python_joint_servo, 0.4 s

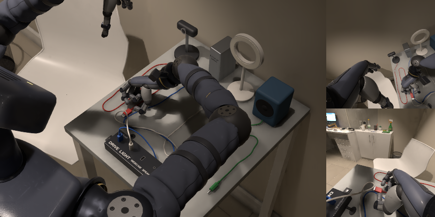R joints 84 17 -106 63 -35 56 142, 523 33 22, -53 18 -83, 32 95 1, 12, tips 17 28 106, 18 66 106, 6 44 73, -10 40 65, -22 39 59. L joints 92 18 -52 96 56 -115 59, 546 59 337, 0 0 -100, -100 0 0, 96, tips 15 12 123, 21 -106 124, 4 -106 125, -13 -107 122, -28 -104 102. Torso joints 575. Camera -234 -465 1090, 57 30 -77, 43 -90 -2
right.servo_j([1.462, 0.300, -1.857, 1.106, -0.603, 0.983, 2.472])
right.gripper.move(0.012)
right.move_thumb(0.017, 0.028, 0.106)
right.move_index(0.018, 0.066, 0.106)
right.move_middle(0.006, 0.044, 0.073)
right.move_ring(-0.010, 0.040, 0.065)
right.move_little(-0.022, 0.039, 0.059)
left.servo_j([1.603, 0.308, -0.901, 1.684, 0.980, -2.016, 1.036])
left.gripper.move(0.096)
left.move_thumb(0.015, 0.012, 0.123)
left.move_index(0.021, -0.106, 0.124)
left.move_middle(0.004, -0.106, 0.125)
left.move_ring(-0.013, -0.107, 0.122)
left.move_little(-0.028, -0.104, 0.102)
torso.move(0.575)

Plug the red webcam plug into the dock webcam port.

right.servo_j([1.417, 0.242, -1.859, 1.034, -0.608, 0.977, 2.443])
right.gripper.move(0.014)
right.move_thumb(0.017, 0.026, 0.107)
right.move_index(0.018, 0.068, 0.107)
right.move_middle(0.006, 0.044, 0.074)
right.move_ring(-0.010, 0.040, 0.066)
right.move_little(-0.021, 0.039, 0.060)
